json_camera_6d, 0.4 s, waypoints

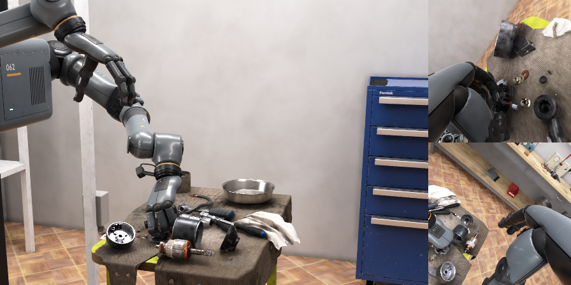R -226 -93 1129, 0 98 21, 96 6 -27, 96, tips 17 -13 122, 29 106 124, 6 107 125, -18 107 121. L -106 218 1268, 27 96 7, 28 -15 95, 4, tips 17 -31 108, 25 -57 108, 6 -45 64, -14 -43 57. Camera 477, 0 -98 -21
{"right": {"position": [-0.226, -0.093, 1.129], "rotation": [0.280, -0.196, 0.940, 0.960, 0.062, -0.273], "gripper": 0.096, "thumb": [0.017, -0.013, 0.122], "index": [0.029, 0.106, 0.124], "middle": [0.006, 0.107, 0.125], "ring": [-0.018, 0.107, 0.121]}, "left": {"position": [-0.106, 0.218, 1.268], "rotation": [-0.921, 0.239, 0.307, 0.278, -0.145, 0.949], "gripper": 0.004, "thumb": [0.017, -0.031, 0.108], "index": [0.025, -0.057, 0.108], "middle": [0.006, -0.045, 0.064], "ring": [-0.014, -0.043, 0.057]}}

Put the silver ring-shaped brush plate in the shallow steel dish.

{"right": {"position": [-0.226, -0.093, 1.129], "rotation": [0.280, -0.196, 0.940, 0.960, 0.062, -0.273], "gripper": 0.096, "thumb": [0.017, -0.013, 0.122], "index": [0.029, 0.106, 0.124], "middle": [0.006, 0.107, 0.125], "ring": [-0.018, 0.107, 0.121]}, "left": {"position": [-0.104, 0.171, 1.261], "rotation": [-0.934, 0.250, 0.254, 0.222, -0.149, 0.964], "gripper": 0.000, "thumb": [0.018, -0.035, 0.107], "index": [0.025, -0.055, 0.108], "middle": [0.006, -0.044, 0.066], "ring": [-0.014, -0.042, 0.059]}}
